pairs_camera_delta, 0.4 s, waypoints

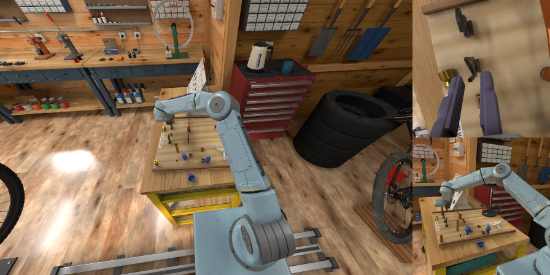R -214 -102 864, -3 19 98, 100 -5 4, 20. Base. Camera 661, 0 -67 -74

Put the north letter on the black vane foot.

position x=-14 y=+18 z=+45 rotation rx=+0.0 ry=+0.0 rz=+0.5
